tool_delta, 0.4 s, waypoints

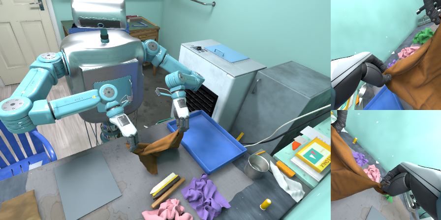R -77 594 477, 14 98 -16, 60 -21 -77, 0, tips 14 46 122, 22 53 125, 4 52 124. L 122 595 593, 8 98 -19, -37 20 91, 0, tips 17 -44 122, 21 -57 125, 5 -53 122. Base. Camera 814, 6 64 77, 100 -9 0

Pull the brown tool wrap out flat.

R496543429481500500500t504517492i497484493m500495497 L496465427518499498500t501484493i499517493m500503499 B500500500
